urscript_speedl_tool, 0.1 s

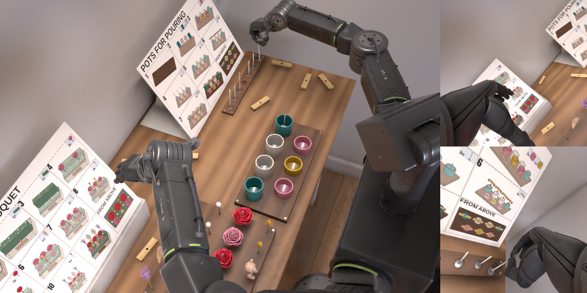R 85 1101 1235, -1 100 1, -62 -1 79, 0, tips 14 31 90, 16 44 92, 5 36 61, -8 34 54, -18 33 49. L -191 861 539, 0 100 0, 83 0 -56, 81, tips 13 10 103, 18 -89 104, 3 -90 105, -11 -90 102, -24 -88 86. Base. Camera 1993, -3 81 59, 100 4 0

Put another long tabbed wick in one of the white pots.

speedl(in_tool([0.151, -0.176, -0.052, -0.05, 0.02, -0.70]), a=5) # right
rq_move(254) # right
set_thumb([0.000, 0.000, 0.000]) # right
set_index([0.000, 0.000, 0.000]) # right
set_middle([0.000, 0.000, 0.000]) # right
set_ring([0.000, 0.000, 0.000]) # right
set_little([0.000, 0.000, 0.000]) # right
speedl(in_tool([0.002, 0.003, -0.002, 0.00, 0.00, 0.00]), a=5) # left
rq_move(0) # left
set_thumb([0.000, 0.000, 0.000]) # left
set_index([0.000, 0.000, 0.000]) # left
set_middle([0.000, 0.000, 0.000]) # left
set_ring([0.000, 0.000, 0.000]) # left
set_little([0.000, 0.000, 0.000]) # left
set_base([0.000, 0.000, 0.00])
